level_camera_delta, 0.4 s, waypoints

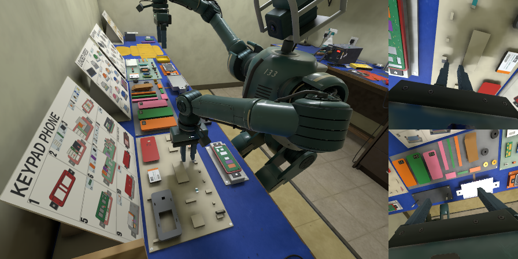R -141 200 945, 0 100 0, -30 0 95, 110. L 3 456 463, 0 100 1, -95 0 -31, 21. Base. Camera 480, 3 59 81, 100 -5 0

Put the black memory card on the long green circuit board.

L500501501500500500485
